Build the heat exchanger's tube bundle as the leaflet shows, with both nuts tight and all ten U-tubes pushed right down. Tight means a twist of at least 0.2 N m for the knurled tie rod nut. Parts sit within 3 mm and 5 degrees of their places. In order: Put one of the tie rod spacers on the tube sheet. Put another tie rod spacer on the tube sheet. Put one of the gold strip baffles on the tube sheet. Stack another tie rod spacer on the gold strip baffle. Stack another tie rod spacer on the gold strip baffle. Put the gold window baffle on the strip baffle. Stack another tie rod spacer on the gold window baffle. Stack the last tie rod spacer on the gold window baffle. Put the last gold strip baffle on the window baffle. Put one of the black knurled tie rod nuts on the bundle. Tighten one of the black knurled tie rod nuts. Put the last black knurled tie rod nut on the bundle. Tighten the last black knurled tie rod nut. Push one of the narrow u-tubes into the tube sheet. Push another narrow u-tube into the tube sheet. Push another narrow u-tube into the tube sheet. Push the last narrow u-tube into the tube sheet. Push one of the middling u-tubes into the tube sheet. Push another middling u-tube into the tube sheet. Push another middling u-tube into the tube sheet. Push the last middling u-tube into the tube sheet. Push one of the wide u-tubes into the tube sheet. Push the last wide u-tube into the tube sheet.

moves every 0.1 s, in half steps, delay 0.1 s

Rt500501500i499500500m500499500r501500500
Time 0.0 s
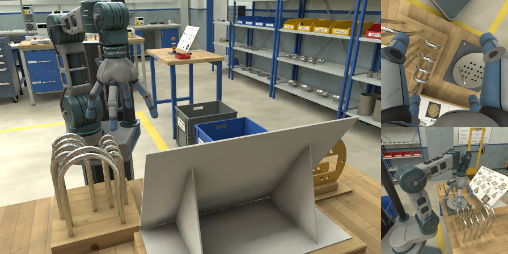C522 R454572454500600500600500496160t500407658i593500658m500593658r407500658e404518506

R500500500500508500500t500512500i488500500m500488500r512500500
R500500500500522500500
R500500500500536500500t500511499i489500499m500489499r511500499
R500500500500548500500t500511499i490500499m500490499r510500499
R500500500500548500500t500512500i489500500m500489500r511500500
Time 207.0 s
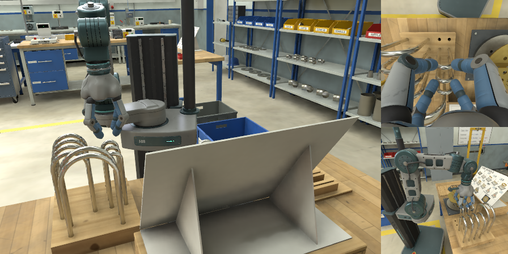C522 R444581447500600500591500458041t500470657i530500657m500530657r470500657e426506516

hold
R500520500t500504500i495500500m500496500r504500500
R500538500
R500546500t500504500i495500500r504500500
R500540500t500504500i495500500m500496500r504500500
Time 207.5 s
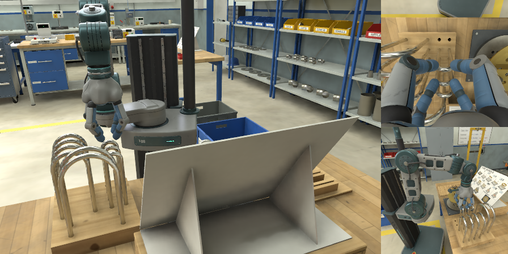C522 R444586447500600500591500458034t500473657i527500657m500527657r473500657e426506515

R500524500t500504500i495500500r504500500
R500508500t500504500i495500500m500496500r504500500
Rt500504500i495500500m500496500r504500500
Rt500504500i495500500m500496500r504500500
Rt500504500i495500500m500496500r504500500
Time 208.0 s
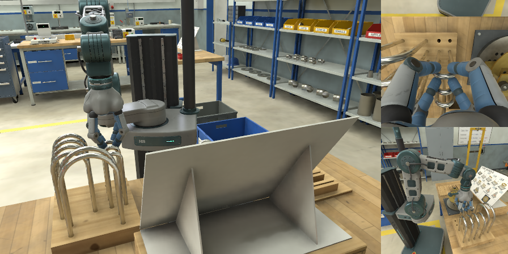C522 R444591447500600500591500458023t500480657i520500658m500521657r479500657e426506514

Rt500505500i500500499m500501500r499500500
Rt500506497i489500494m500490495r510500495
Rt500512492i478500487m500479488r522500488
Rt500517489i471500482m500470482r530500482
R500496500i473500483m500472483r528500483
R500488500i474500484m500473484
R500486500
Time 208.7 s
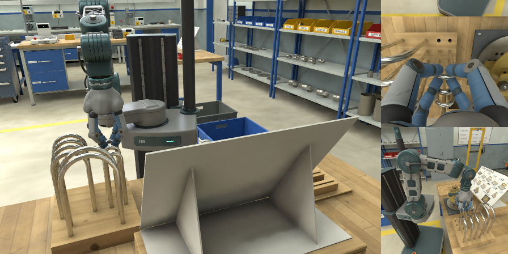C522 R444590447500600500591500458016t500484656i516500656m500519656r481500656e426506515

hold
R500496500
R500498500501500501500
hold
hold
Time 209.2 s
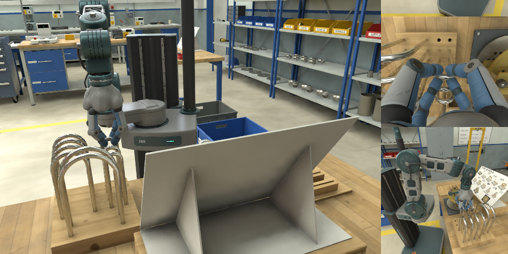C522 R444589447500600500591500458016t500484656i516500656m500519656r481500656e426506515

R500470500
R503440503
R522418512
R544410524
R567406534
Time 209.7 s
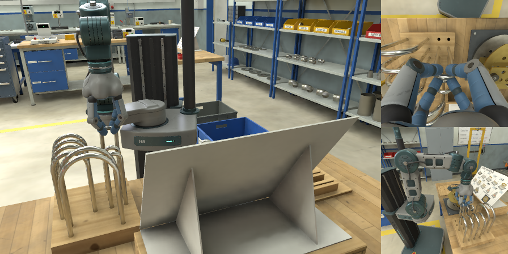C522 R447576449500600500591500458016t500484655i516500656m500519656r481500656e426505518

R580408540
R593418536t500515492i475501484m499473483r527501483
R605428526
R614442512i475501484m499473483r527501483
R623456501i475501484m499473483r527501483
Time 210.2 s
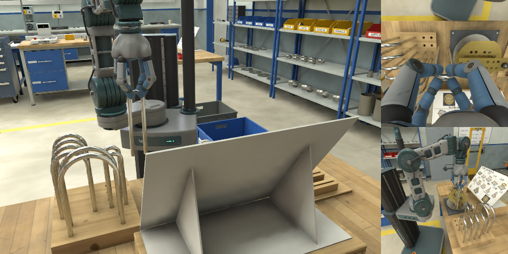C522 R470554457499600500591500458016t500484655i516500656m500519656r481500656e432505513

R625468494i475501485m499473483r527501483
R619478488i475501485m499473483r527501483
R607496480t500514492i475501485m499472483r527501483e573510441
R594510476i475502485m499472483r527501483e566514448
R573516476i475502485m499472483r527502483e557514458
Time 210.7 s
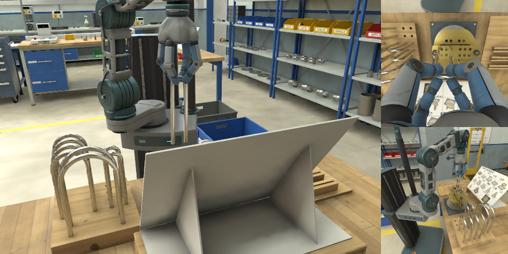C522 R500548454499600501591501458016t500484655i516500656m500519656r481500656e451507497

R559514478i475502485m499472483r527502483
R533510486i475502485m499472483r528502483
Ri475502485m499472483r528502483
Ri475502485m499472483r528502483
R499498501i475502485m499472483r528502483
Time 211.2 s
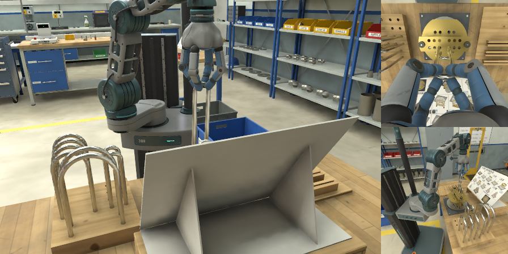C522 R510551450499600501591501458016t500484655i516500656m500519656r481500656e458509493

Ri475502485m499472483r528502483
R504502499i475502485m499472483r528502483
R507508496499498499500i475502485m499472483r528502483
R507512496499496499500i475502485m499472483r528502483
R503510497500498500500i475502485m499472483r528502483
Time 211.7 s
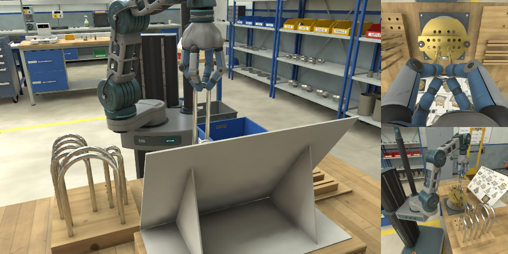C522 R511551450500600500591500458016t500484655i516500656m500519656r481500656e458509493

R500506500i475502485m499472483r528502483
R500506500i475502485m499472483r528502483
R500506500i475502485m499472483r528502483
R500506500i475502485m498472483r528502483
R500504500i475502485m498472482r528502482
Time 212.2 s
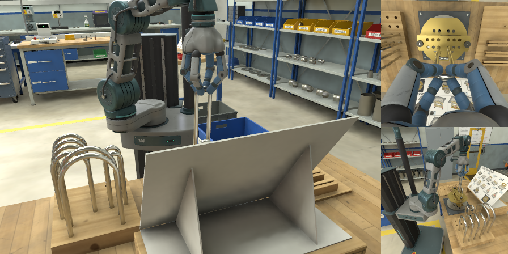C522 R512554450500600500591500459016t500484655i516500656m500519656r481500656e458509493

Ri475503485m498472482r528502482
Ri475503485m498472482r528503482
Ri475503485m498472482r528503482
R500500500i475503485m498472482r528503482
R500502500t500513493i477503486m498474484r526503484
R499516501t500511495i479503489m498476487r524503486
R496534504t500510495i481503490m498478487r522503487
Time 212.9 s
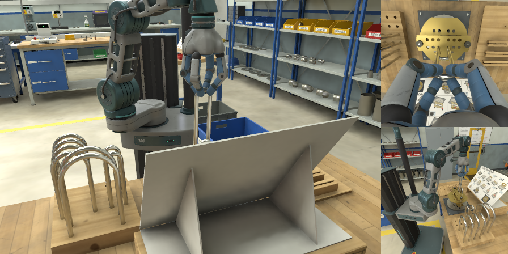C522 R512555450500600500591500459016t500484655i516500656m500519656r481500656e457509493

R493554507t500509496i483503491m498479488r521503488
R490566509t500508496i483503491m498480489r520503489
R491568508i484503492m498481490r519503490
R494564505i485503492m498481490r519503490
R497570503t500507497i485503492m498482490r518503490
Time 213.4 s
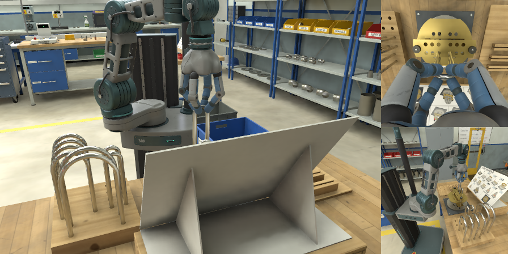C522 R510571452500600500591500459017t500483656i516500657m500519656r481500656e453509496

R499574501i485503492m498482490r518503490e499510499
R500568500i485503493m498482491r519503490e504512499
R500556500i486503493m498482491r518503490e504514499
R500542500i486503493m498482491r518503490e503504497
R500530500i486503493m498482490r518503490e503502497
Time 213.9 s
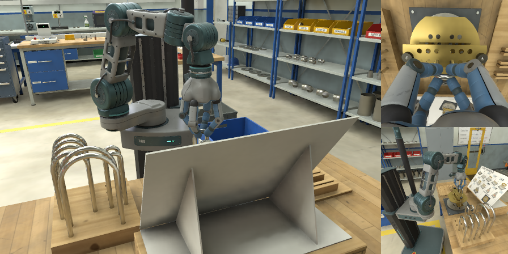C522 R510588452500600500591500459017t500483656i517500657m500519656r481500656e454511495

R501516499i486503493m498482491r518503490
Ri486503493m498482490r518503490
Ri486503493m498482491r518503490
Ri486503493m498483491r518503490
Ri486503493m498483491r518503490
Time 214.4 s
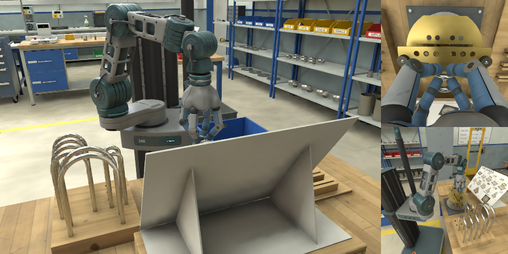C522 R510591452500600500591500459017t500483656i517500657m500519656r481500656e454511495

Rt500504499i493502497m499491496r509502496
R500502500t500500499i499500500m500499500r501500500
Rt500498500i502500500m500502500r498500500
Rt500497500i503500500m500502500r498500500
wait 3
Rm500501499r499500499
hold
hold
Ri500500499r499500500
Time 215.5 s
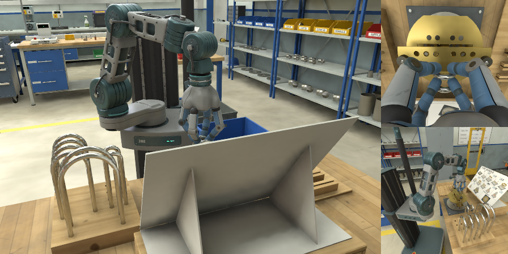C522 R510591452500600500591500459024t500479657i520500657m500523656r478500656e454511495

R500496500t500494500i508500500m500507501r493500501
R500474500t500492500i510500500m500511501r489500501
R494450500t500492500m500509501r489500501
R465442497t500496501m500503501r496500501
R429450497t500498501m500499501r500500501
R398466496
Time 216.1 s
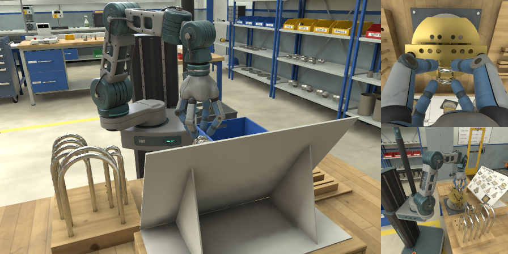C522 R505582451500600500591500459042t500470657i530500657m500532657r468500657e448509499

R383482497
R378488495r501500500
R377490493501502501500
R380496485
R383502477
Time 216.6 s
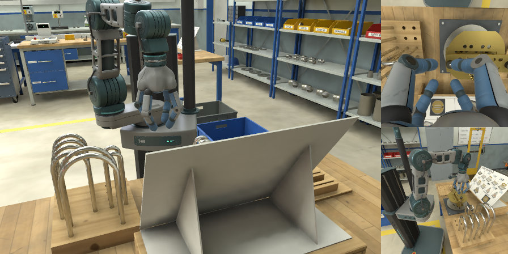C522 R474577450500600500591500459041t500470658i530500657m500530658r469500658e432506510

R391510462
R401518452
R427520453
R452516463
R475510479
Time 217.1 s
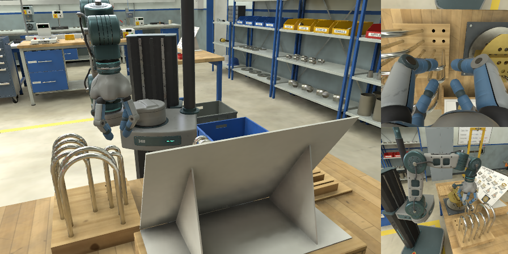C522 R449580440500600501591500459041t500470658i530500657m500530658r469500658e428507507

hold
hold
hold
hold
hold
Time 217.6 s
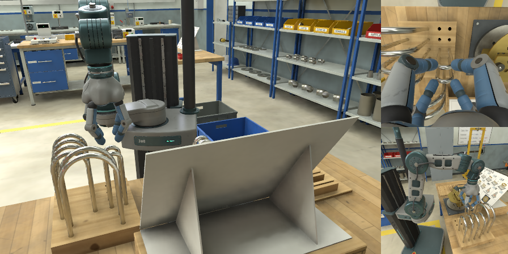C522 R447581438500600501591500459041t500470658i530500657m500530658r469500658e428507507

R501500499
hold
R501500499
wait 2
R500518500t500505500i496500501m500494500r505500500
R499536501
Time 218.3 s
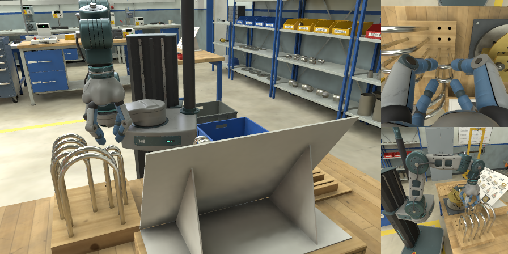C522 R447582438500600500591500459041t500470658i530500657m500530658r469500658e429507506

R499544501500502500500t500505500i496500500m500494500r505500500
R500540500t500505500i494500500m500494500r505500500
R500524500t500505500i494500500m500494500r505500500
Rt500505500i495500500m500494500r505500500
Rt500505500i494500500m500494500r506500500
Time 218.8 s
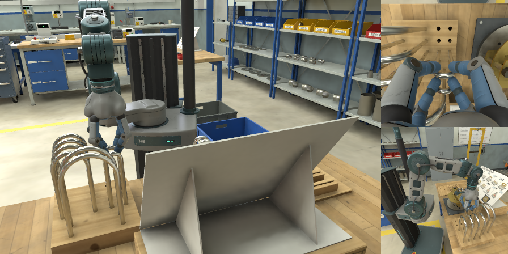C522 R447591438500600501591501458023t500479658i522500658m500521658r477500658e429508505

Rt500501500i494500500m500499500r506500500
R500500500t500502499i498500499m500497498r502500499
Rt500509495i487500493m500486492r512500493
Rt500516491i477500486m500475486r523500486
Rt500520489i471500481m500469481r529500482
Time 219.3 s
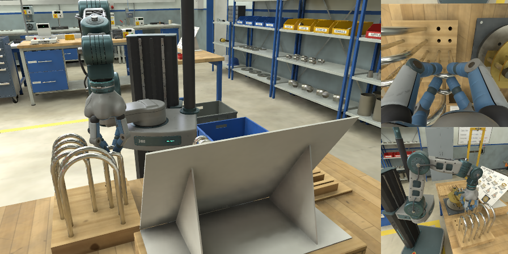C522 R447591438500600500591500458017t500482657i518500657m500518657r482500657e429508505

Ri472500482m500471482
Rt500518490r527500483
Ri473500483
hold
R499498501
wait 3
R500492500
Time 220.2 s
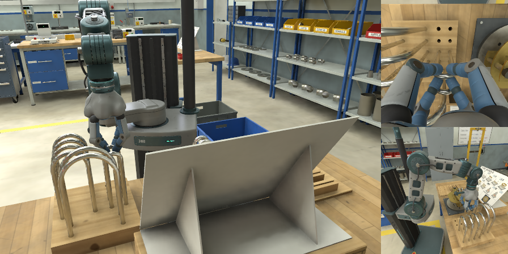C522 R447590438500600500591500458015t500483656i518500657m500517657r482500657e429508505

R500486500
R500488500
hold
R500498500
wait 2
R500472500
